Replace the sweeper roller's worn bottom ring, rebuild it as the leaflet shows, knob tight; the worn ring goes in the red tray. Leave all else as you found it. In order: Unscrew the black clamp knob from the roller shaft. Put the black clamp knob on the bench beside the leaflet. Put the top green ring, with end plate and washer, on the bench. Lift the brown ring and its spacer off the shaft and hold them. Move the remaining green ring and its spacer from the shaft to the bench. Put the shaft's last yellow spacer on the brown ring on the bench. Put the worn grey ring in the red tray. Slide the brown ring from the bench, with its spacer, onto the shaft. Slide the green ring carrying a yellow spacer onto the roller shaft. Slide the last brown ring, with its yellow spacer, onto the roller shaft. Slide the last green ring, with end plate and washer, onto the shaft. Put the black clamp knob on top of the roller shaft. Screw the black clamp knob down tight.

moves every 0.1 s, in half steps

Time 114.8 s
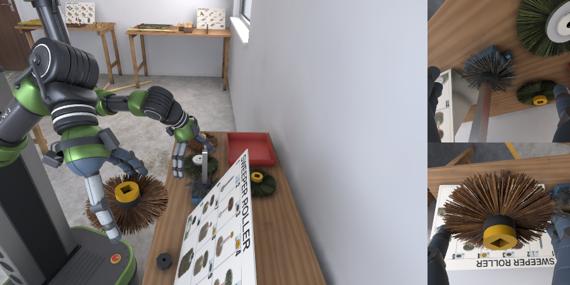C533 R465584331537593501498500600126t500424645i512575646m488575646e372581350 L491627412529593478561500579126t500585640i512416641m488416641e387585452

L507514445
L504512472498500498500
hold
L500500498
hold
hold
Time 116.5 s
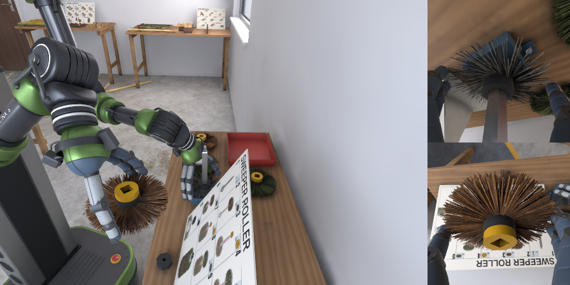C533 R465584331537593501498500600126t500424645i512575646m488575646e372581350 L497639403530593477561500579126t500576644i512425645m488425645e395584446

Lt500485504i500505502m500504502
Lt500478506i500511505m500510504
Lt500478505i500516505m500515505
Li500517506m500516505
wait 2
L498484498t500480505
L498464498
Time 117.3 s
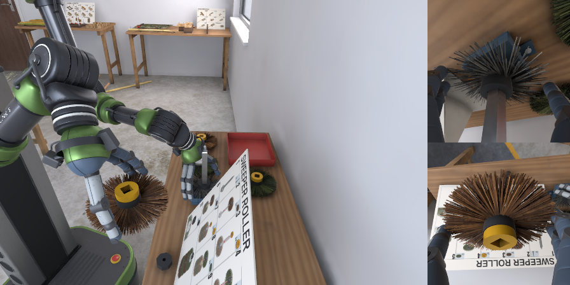C533 R465584331537593501498500600126t500424645i512575646m488575646e372581350 L497638403530593477561500579126t500573644i512424645m488424645e395584446

L498432498
L498408500
L498386500
L498372500
L498366498
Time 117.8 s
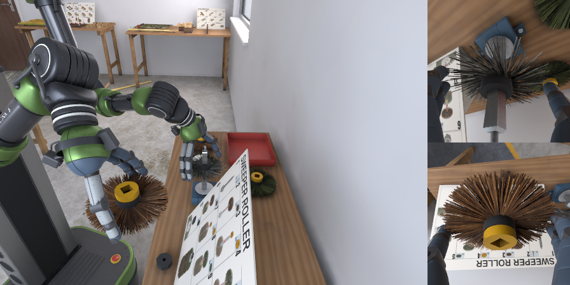C533 R465584331537593501498500600126t500424645i512575646m488575646e372581350 L497617403530593477561500579126t500573644i512424645m488424645e396583446

L498366498
L498376500
L501392504
L510418518
L524444538
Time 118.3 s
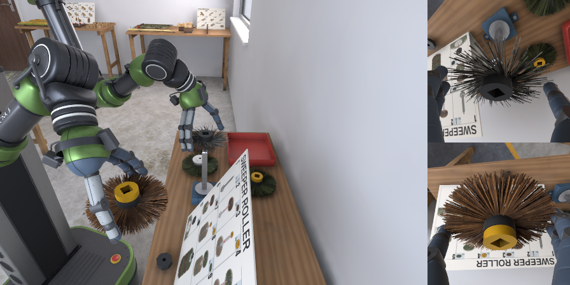C533 R465584331537593501498500600126t500424645i512575646m488575646e372581350 L498593404530593477561500579126t500573644i512423645m488424645e403581442

L543472567
L558494588
L567514602
L570526606
L568536606
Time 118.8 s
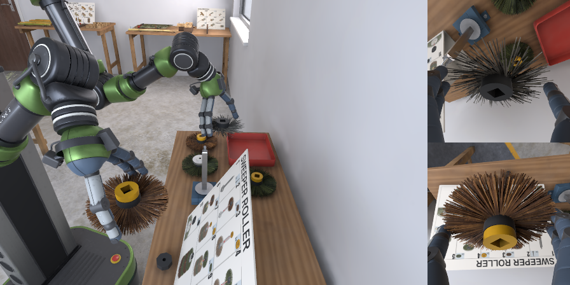C533 R465584331537593501498500600126t500424645i512575646m488575646e372581350 L511594424529593477561501579126t500573644i512423645m488424645e409580446

L567542604
L565548603
L564552601
L564558599
L564564597
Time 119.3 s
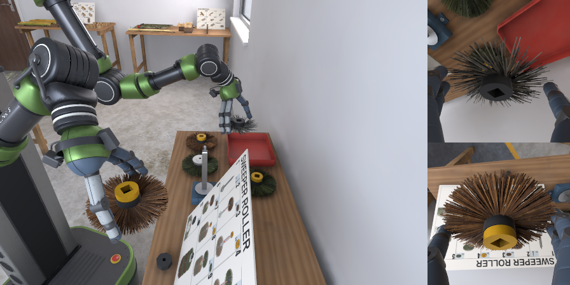C533 R465584331537593501498500600126t500424645i512575646m488575646e372581350 L526606446529593477561501579126t500573644i512423645m488424645e416578452

L561570593
L558576588
L552584581
L546588570
L532584553
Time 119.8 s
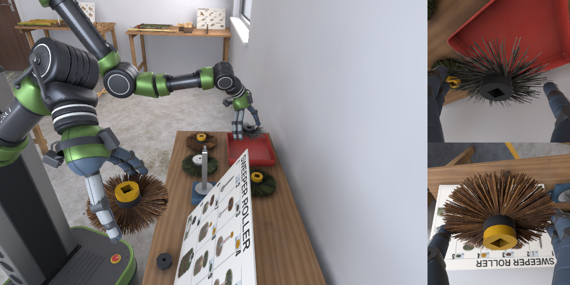C533 R465584332537593501498500600126t500424645i512575646m488575646e372581350 L539624465529593477561501579126t500573644i512423645m488424645e424574458

L520574535
L510554516
L504536507
L500516500
hold
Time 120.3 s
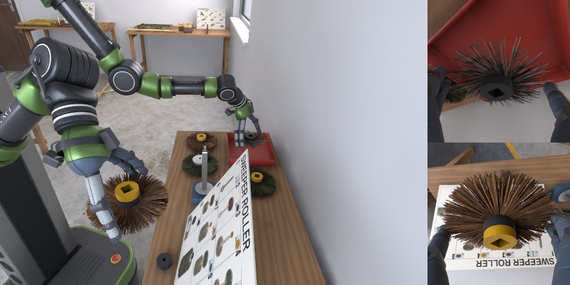C533 R465584332537593501498500600126t500424645i512575646m488575646e372581350 L541634468530593477561500579126t500573644i512423645m488424645e428572460

hold
Ri500489504m500482506
hold
hold
hold
hold
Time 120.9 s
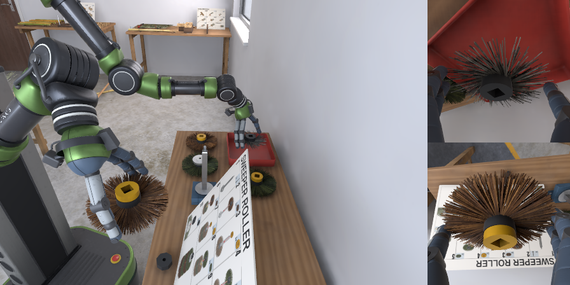C533 R465584332537593501498500600126t500424645i512575646m488575646e372581350 L541634468530593477561500579126t500573644i512423645m488424645e428572460

L498496498
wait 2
L497508503
L497520507
L498534509
L499538506
L497542503
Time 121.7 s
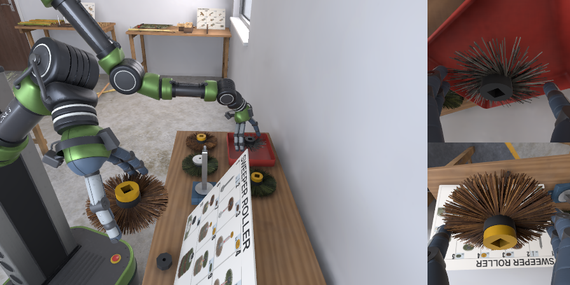C533 R465584332537593501498500600126t500424645i512575646m488575646e372581350 L541639469530593477561500579126t500573644i512423645m488424645e429572460

L496540501
L496532501
L498522500500500498500t500481505i500517506m500516506
hold
L498504498t500486504i500513504m500512504
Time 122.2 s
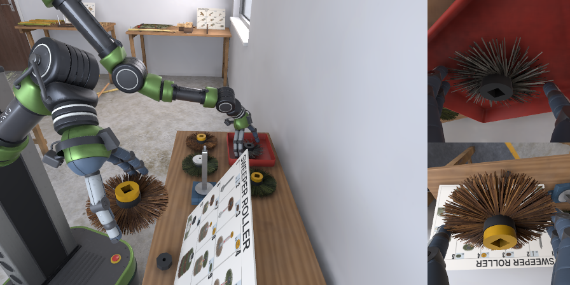C533 R465584332537593501498500600126t500424645i512575646m488575646e372581350 L541646469530592477561500579126t500573644i512423645m488424645e430571460

L498500498t500495502i500504502m500504502
L498502498t500501500i500499499m500499499
Lt500502500i500498499m500498498
Lt500503500i500497498m500497497
Lt500503500i500496497m500496497
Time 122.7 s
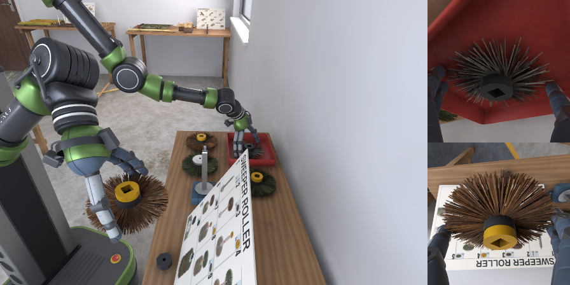C533 R465584332537593501498500600126t500424645i512575646m488575646e372581350 L541647469530592477561500579126t500576644i512421644m488422644e431571460

Lt500508496i500494496m500493496
Lt500506497i500497498m500496498
L496494499t500504498i500500501m500500501
L496482499i500502502
L496466501t500502499i500499500m500499500
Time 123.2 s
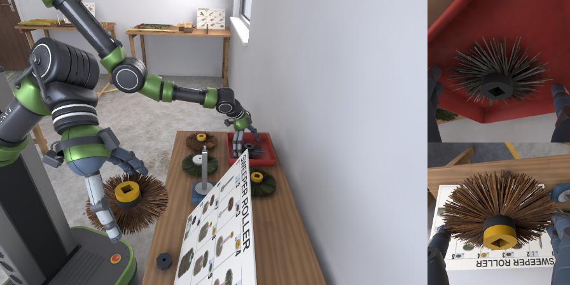C533 R465584332537593501498500600126t500424645i512575646m488575646e372581350 L541646469530592477561500579126t500583641i512417642m488417642e430571460

L496448501t500502498
L488438503
L467442507t500501499i500499499m500499499
L440452515
L408464522
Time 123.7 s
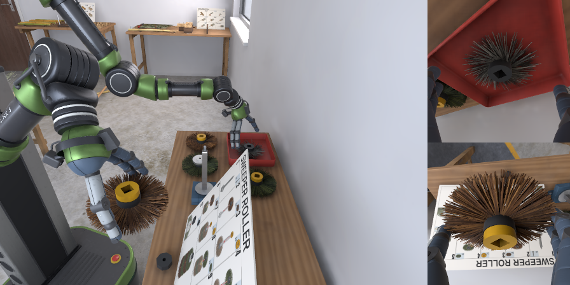C533 R465584332537593501498500600126t500424645i512575646m488575646e372581350 L537635471530592477561500579126t500585639i512416641m488416641e423575460

L389472528
L376482531
L374490533
L372498531
L376504531500500502500
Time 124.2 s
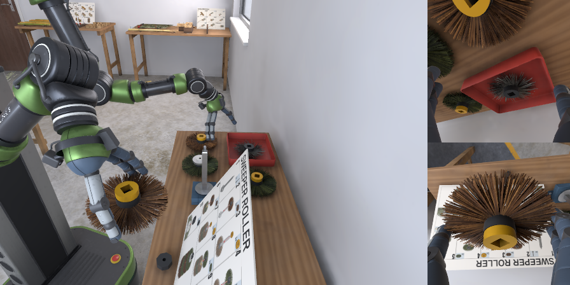C533 R465584332537593501498500600126t500424645i512575646m488575646e372581350 L511632477531592477561500579126t500585639i512416641m488416641e398584459

L385514529
L399520526
L426526518
L453526512
L478520505
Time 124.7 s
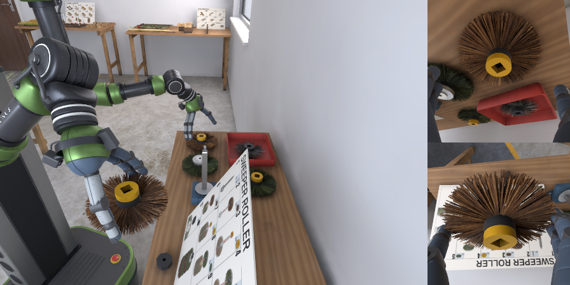C533 R465584332537593501498500600126t500424645i512575646m488575646e372581350 L491636482530593477561500579126t500585639i512416641m488416641e381585456

hold
hold
hold
hold
L498512500
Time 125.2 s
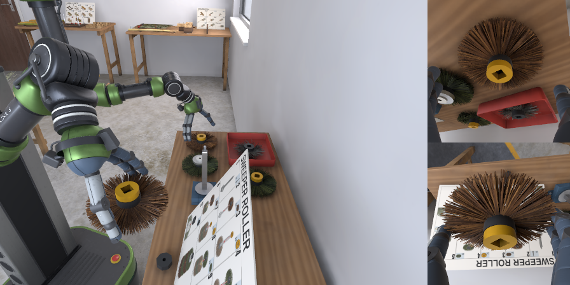C533 R465584332537593501498500600126t500424645i512575646m488575646e372581350 L490637483530593477561500579126t500585639i512416641m488416641e380585456

L498526502
L498542502
L498546502
L498542500
L498532500t500497503i500505503m500504503
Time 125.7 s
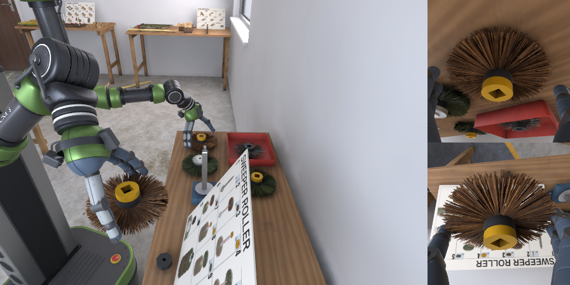C533 R465584332537593501498500600126t500424645i512575646m488575646e372581350 L491646483529593477561500579126t500585639i512416641m488416641e381585456

L498518498t500489506i500513506m500512506
L498508498t500487506m500512506
L498502498t500485504i500511504m500512504
Lt500496501i500504502m500502501
Ri500488504m500483505 Lt500496502i500509503
Lt500490505i500515505m500507503
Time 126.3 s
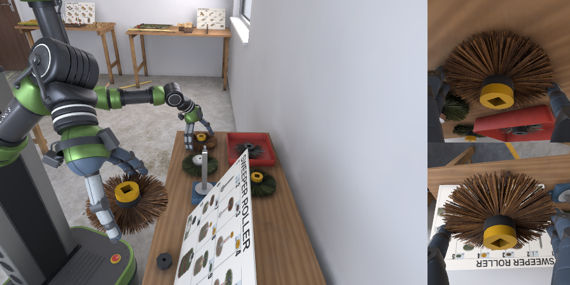C533 R465584332537593501498500600126t500424645i512575646m488575646e372581350 L491648483530593477561500579126t500576644i512425645m488424645e381585456

Lt500483506i500519505m500512504
L498500500i500517505
Lt500479506i500521504m500515505
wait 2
L498484498
L498464492
L500440473
L502422451
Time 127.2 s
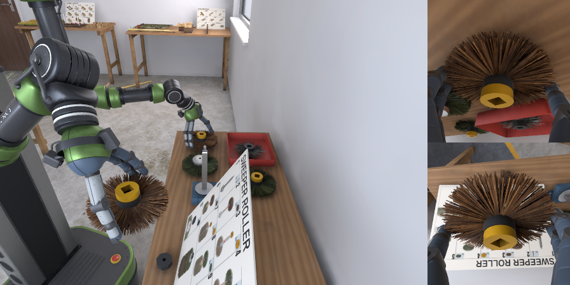C533 R465584332537593501498500600126t500424645i512575646m488575646e372581350 L491643482530593477561500579126t500575645i512427645m488426646e380585456

L503410428
L506404413
L506404403
L506406396
L506408394
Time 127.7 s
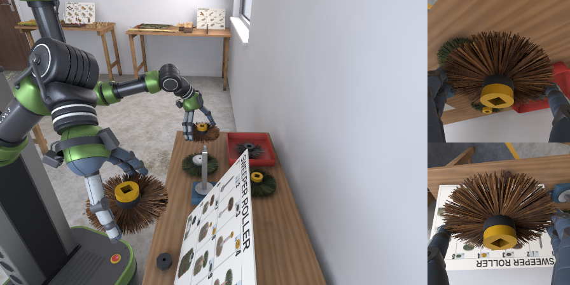C533 R465584331537593501498500600126t500424645i512575646m488575646e372581350 L492624463530593478561500579126t500575645i512427645m488426646e379585456

L508410392
L508412392
L507414390
L507416388i500522505m500514505
L506418386
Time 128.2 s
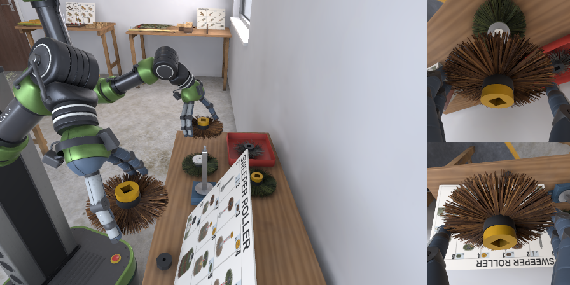C533 R465584331537593501498500600126t500424645i512575646m488575646e372581350 L494605439530593478561500579126t500575645i512427645m488426646e388585454

L508422384
L507430380
L507440378
L506456382
L505482401
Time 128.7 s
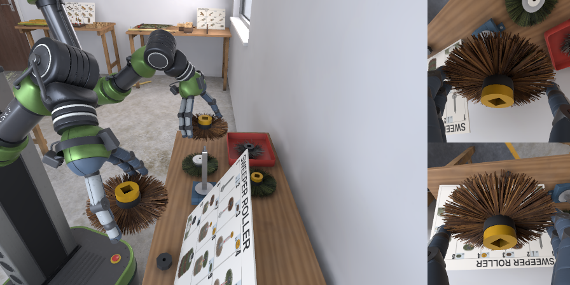C533 R465584331537593501498500600126t500424645i512575646m488575646e372581350 L496591413530593477561500579126t500575645i512427645m488426646e402582445

L504508423
L501524455
L500526480
L497516495
L498508500
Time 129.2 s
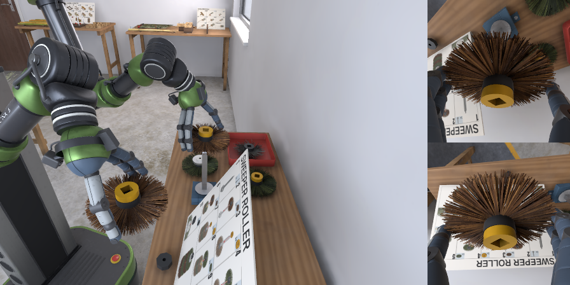C533 R465584331537593501498500600126t500424645i512575646m488575646e372581350 L497594403530593477561500579126t500575645i512427645m488426646e403581441

hold
Li500523505m500513504
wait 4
L498498502
hold
hold
hold
L494510501497498495500
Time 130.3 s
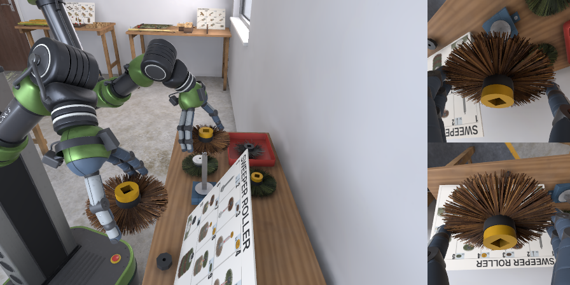C533 R465584331537593501498500600126t500424645i512575646m488575646e372581350 L497594403530593477561500579126t500575645i512427645m488426646e403581442

L493524504494496491500
L493536504494496491500
L495538503
L496540501
L498540500i500524505m500512504
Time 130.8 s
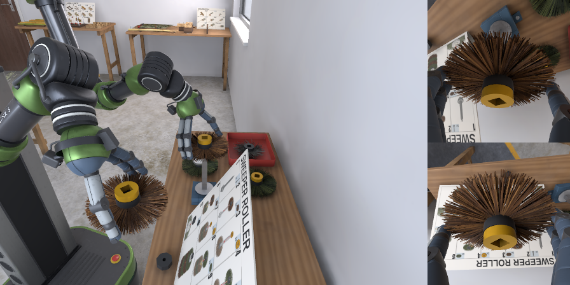C533 R465584331537593501498500600126t500424645i512575646m488575646e372581350 L496602403534591475559500580126t500575645i512427645m488426646e398583445

L498540500
L498540500
L498546500
L498554500
L496568501
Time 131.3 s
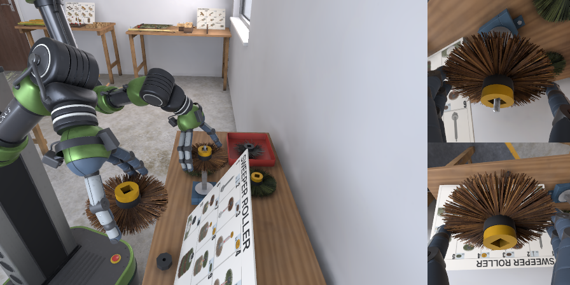C533 R465584331537593501498500600126t500424645i512575646m488575646e372581350 L496612403534591475559500580126t500575645i512427645m488426646e395584446

L498580500
L498588500
L498590502
L497584503
L496574501
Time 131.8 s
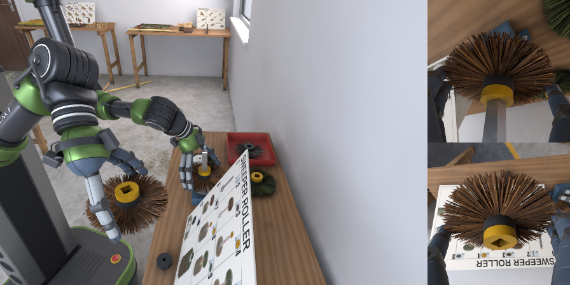C533 R465584331537593501498500600126t500424645i512575646m488575646e372581350 L496631403534591475559500580126t500575645i512427645m488426646e393584448

L496552501t500481506i500525505m500511503
L498530500
L498512500
L498506500t500485505i500518505m500508503
Lt500495502i500506502m500502501
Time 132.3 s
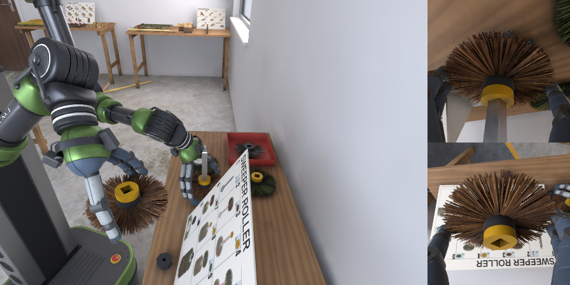C533 R465584331537593501498500600126t500424645i512575646m488575646e372581350 L496638403534591475559500580126t500576645i512427645m488426646e393584448

L498502502t500501500i500499500m500499500
Lt500502499i500498500m500498499
Lt500503499i500497500m500497498
Rt500520506m500484505 L498498500t500504498i500497500m500496498
Lt500508496i500491496m500492495
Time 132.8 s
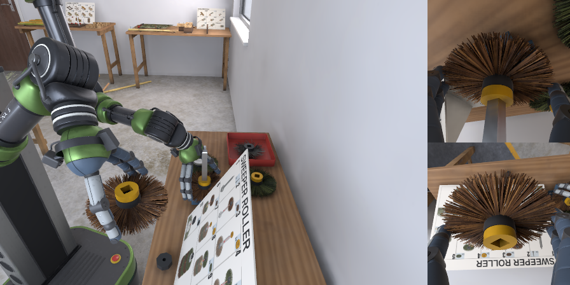C533 R465584331537593501498500600126t500424645i512575646m488575646e372581350 L496639403534591475559500580126t500579643i512422645m488422644e393584448

Lt500505497i500494496m500494497
Li500496497m500497498
hold
L495490503
L488478509
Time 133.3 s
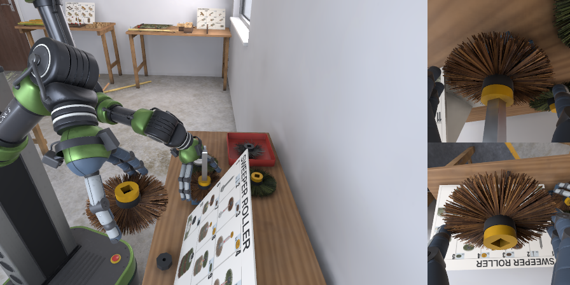C533 R465584331537593501498500600126t500424645i512575646m488575646e372581350 L496639403534591475559500580126t500584640i512417641m488417641e393584448

L477456515500502500500t500501499m500499499
L466434524500504500500
L462412531500506500500
L463394537500506502500i500499500
L480384539500508502500
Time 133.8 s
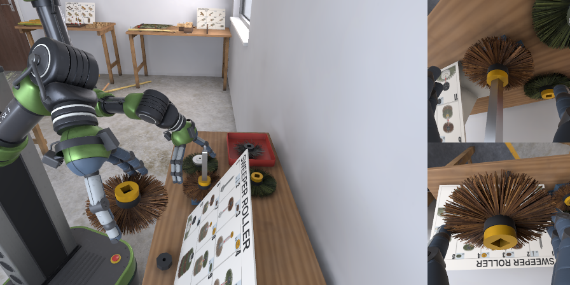C533 R465584331537593501498500600126t500424645i512575646m488575646e372581350 L490624408534591474562500579126t500585639i512416641m488416641e386585452

L508382537500508502500
L540388534502510502500
L570398530502508502500
L591410525502508502500
L607426520502508502500
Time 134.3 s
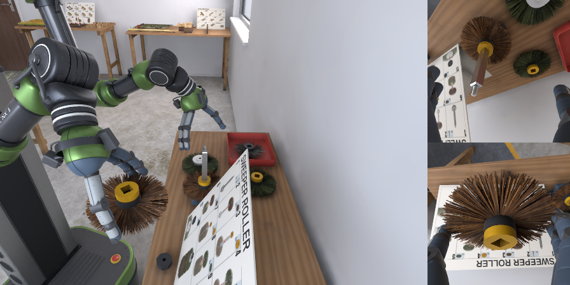C533 R465584331537593501498500600126t500424645i512575646m488575646e372581350 L499600415531591473567500575126t500585639i512416641m488416641e397584449

L616442516502510502500
Ri500487505 L622456515502508500500
L625476512500508500500
L627496510500508500500
L616526508500508500500
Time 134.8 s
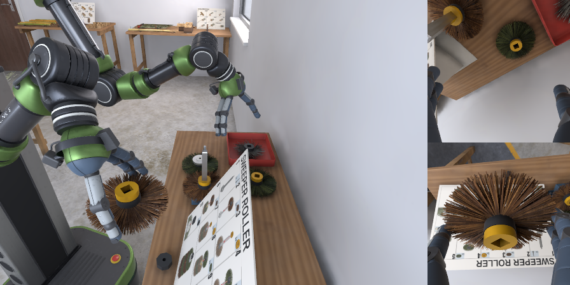C533 R465584331537593501498500600126t500424645i512576646m488575646e372581350 L526592418527592471572501570126t500585639i512416641m488416641e422575444

L599556505502508500500
L570588503502508500500
L541610501502508498500
L516626501502508498500
L502632500502508498500
